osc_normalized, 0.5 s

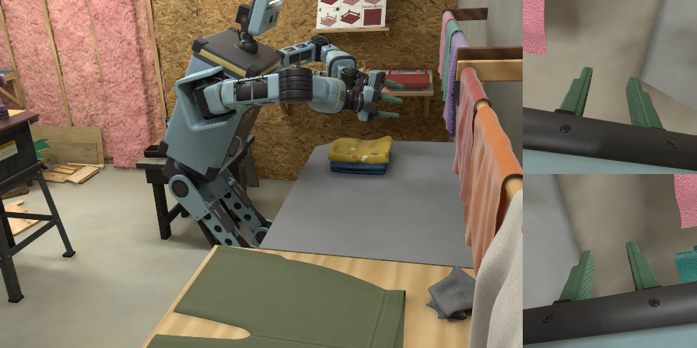R 634 -15 1050, 94 26 -20, 21 0 98, 39. L 625 218 1047, 94 -26 -20, -21 1 -98, 41. Base. Camera 741 -1719 1512, -31 87 -38, 95 31 -7

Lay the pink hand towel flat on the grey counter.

[0.182, 0.045, 0.111, 0.008, -0.474, 0.013, 0.29, 0.162, -0.028, 0.111, 0.010, -0.471, 0.005, 0.25, 0.000, 0.000, 0.000]
